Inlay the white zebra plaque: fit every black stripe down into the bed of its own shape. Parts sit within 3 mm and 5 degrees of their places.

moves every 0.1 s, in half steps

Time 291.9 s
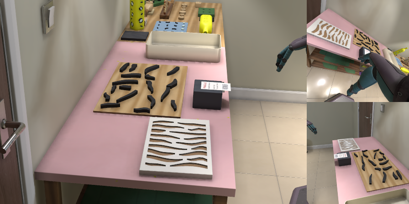C525 R618634595500600500409500542096t515488623i521606624m504606625r487607622l472604602e685525641

R502498501
B502502502
B509508507
B518516513
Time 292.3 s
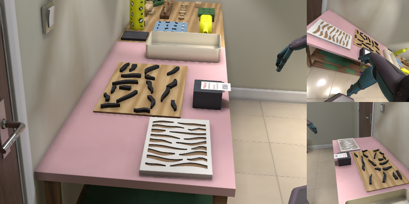C525 R617633593500600500409500541096t515488623i521606624m504606625r487607622l472604602e683525640

B527525520
B535532526
B541538531
B545541535
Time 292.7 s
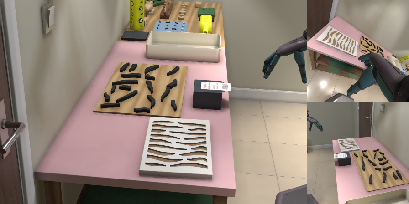C525 R601633578500600500406500534096t515488623i521606624m504606625r487607622l472604602e667525632

B547544537
B548546538
B548546537
B546543536
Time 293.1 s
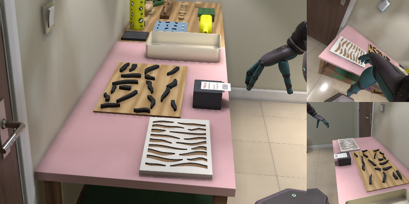C525 R584634556500600500403500523096t515488623i521606624m504606625r487607622l472604602e643525616

B542539533
B537534529
B530528523
B523521517
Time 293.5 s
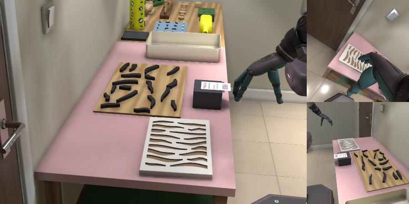C525 R573634539500600500401500515096t515488623i521606624m504606625r487607622l472604602e626525603

B514513511
hold
R503498503
hold
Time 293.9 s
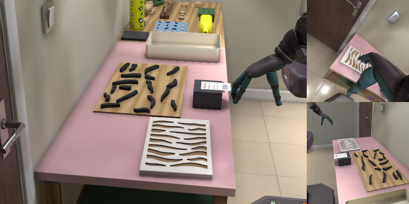C525 R572633536500600500401500514096t515488623i521606624m504606625r487607622l472604602e622525600

hold
hold
hold
hold
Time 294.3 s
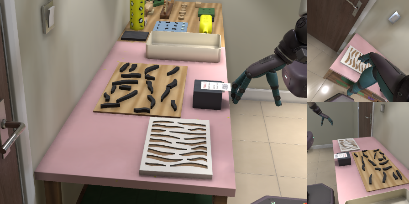C525 R572634536500600500401500514096t515488623i521606624m504606625r487607622l472604602e622525599

hold
Rm500498500
Ri498500500m500481499r500489501l500498501
Ri496500500m500456485r500458494l502476507
Ri495500500m502445462r502437467l506446496
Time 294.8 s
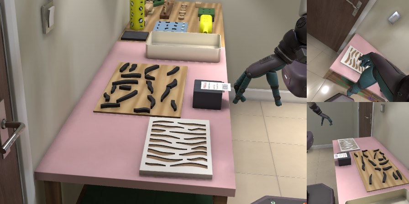C525 R572634536500600500401500514085t515488623i518605624m504571617r487576620l473588608e622525599

Rm502460457r503450448l507439468
Ri498500500m502483470r502478457l505462455
Rm501496487l501489465
Rm500499494l500501487
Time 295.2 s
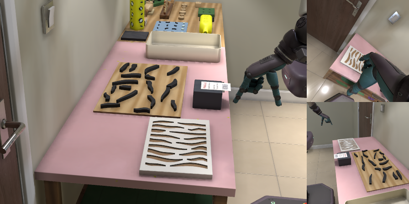C525 R572634536500600500401500514071t515488623i515605624m506544578r490540570l478538564e622525599

Rm500500495r500500498l501500496
R500498502r500500498l501500498
Rr500500498e503508503
Rr500500498e504514509
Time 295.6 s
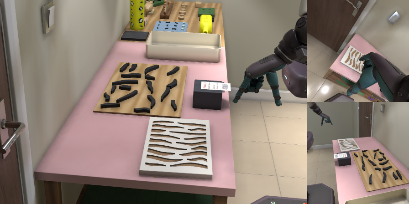C525 R571634536500600500401500514072t515488623i515606624m506544574r490539568l479538561e622525599

Rl500500499e508524516
R502496501e512532522
Rr500501499l500501499e514538523
R502496501e517542525
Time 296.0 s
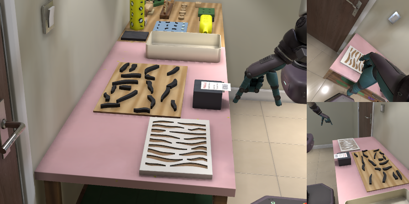C525 R572633536500600500401500514072t515488623i515606624m506544574r490540567l479539560e624529602

Rl500501499e516544523
Re514542523
R500500502e511540520
Re510534514
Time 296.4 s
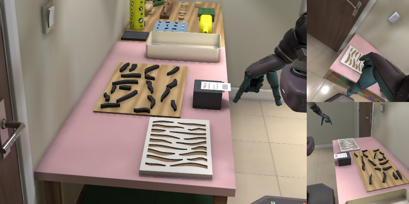C525 R572633536500600500401500514072t515488623i515606624m506544574r490540566l479539560e626536606

hold
hold
hold
hold
R493492512500504500500
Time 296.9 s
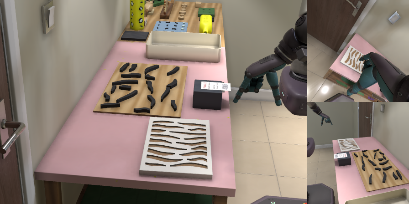C525 R571633536500600500401500514072t515488623i515606624m506544574r490540566l478539560e627538607

R484484525500508500500
R464476546500514500500
R449476567500520500500
R431478588500526500500
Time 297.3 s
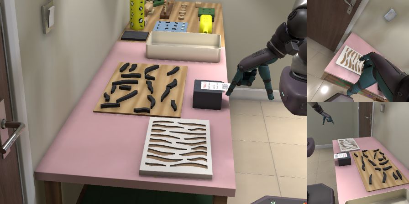C525 R566630543500600500402500522072t515488623i515606624m506544574r490540566l478539560e628538610

R421482603500532500500
R413484613500536500500
R410488616500538500500t500501500i500499500
R408488616500538500500t500506502i500495502m500500499r500500499
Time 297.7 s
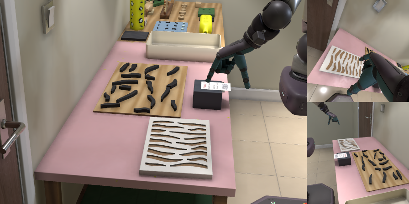C525 R552628559501600500408500539070t515489623i515604624m506544574r490540566l478539560e628537613

R408490618500538500500t500504501i500496501m500500501
R408492618500538502500t500507502i500492502m500500501
R408496618500538502500t500514503i500485503m500500498r500500498l500500498
R408498618500536502500t500510500i500490500m500500499r500500501l501500500
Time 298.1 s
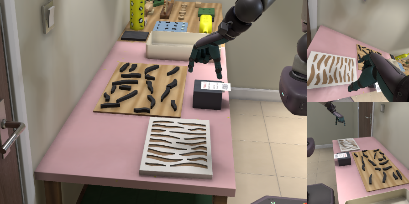C525 R537627577500600500418500557052t515500626i515592627m506544573r490540565l478539559e625538614

R408498618500536500500t500507499i500492499r500500501
R408498618500538500500t500502498i500497498m500500501l500500501
R408500618500538500500t500506499i500491499m500500501
R408500618500538502500t500510500i500489500
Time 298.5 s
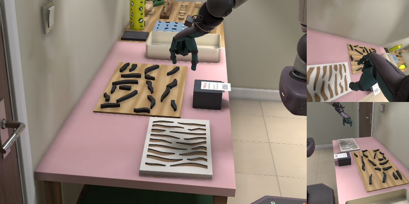C525 R522627594501600500431501572040t515507625i516582625m506544574r490540566l478539559e618540612

R408502618500538502500t500511500i500488500
R408504618500538502500t500510500i500488500
R408506618500536502500t500509500i500495500
R408508618500536502500t500509500i500495500
